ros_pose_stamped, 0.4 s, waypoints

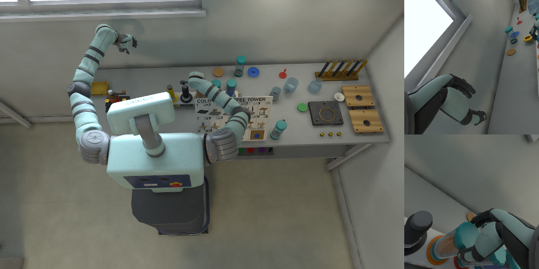R 543 -160 176, 0 1 -100, 94 -33 0, 51, tips 9 9 104, 20 72 105, 4 73 105. L 651 195 359, 0 0 -100, -83 56 0, 40, tips 13 -13 105, 18 -66 105, 4 -65 105. Base. Camera -308 -159 1419, 40 0 -92, -3 -100 -1
right_pose: {position: {x: 0.5427, y: -0.1604, z: 0.1764}, orientation: {x: -0.816, y: -0.578, z: -0.002, w: 0.002}}
right_gripper: {position: 0.0512}
right_thumb: {thumb_x: 0.0089, thumb_y: 0.0085, thumb_z: 0.1042}
right_index: {index_x: 0.0195, index_y: 0.0721, index_z: 0.1052}
right_middle: {middle_x: 0.0044, middle_y: 0.0726, middle_z: 0.1049}
left_pose: {position: {x: 0.6514, y: 0.1946, z: 0.3588}, orientation: {x: -0.470, y: 0.883, z: 0.000, w: 0.001}}
left_gripper: {position: 0.0400}
left_thumb: {thumb_x: 0.0127, thumb_y: -0.0128, thumb_z: 0.1045}
left_index: {index_x: 0.0180, index_y: -0.0657, index_z: 0.1050}
left_middle: {middle_x: 0.0037, middle_y: -0.0652, middle_z: 0.1051}
base: {forward: 0.0000, left: 0.0000, turn_left: 0.000}

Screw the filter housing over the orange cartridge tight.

right_pose: {position: {x: 0.5421, y: -0.1607, z: 0.1770}, orientation: {x: -0.851, y: -0.526, z: -0.002, w: 0.003}}
right_gripper: {position: 0.0364}
right_thumb: {thumb_x: 0.0197, thumb_y: 0.0436, thumb_z: 0.0952}
right_index: {index_x: 0.0173, index_y: 0.0489, index_z: 0.1014}
right_middle: {middle_x: 0.0041, middle_y: 0.0585, middle_z: 0.1022}
left_pose: {position: {x: 0.6514, y: 0.1951, z: 0.3587}, orientation: {x: -0.471, y: 0.882, z: -0.001, w: 0.000}}
left_gripper: {position: 0.0402}
left_thumb: {thumb_x: 0.0128, thumb_y: -0.0126, thumb_z: 0.1046}
left_index: {index_x: 0.0181, index_y: -0.0656, index_z: 0.1059}
left_middle: {middle_x: 0.0037, middle_y: -0.0653, middle_z: 0.1051}
base: {forward: -0.0001, left: -0.0003, turn_left: 0.000}
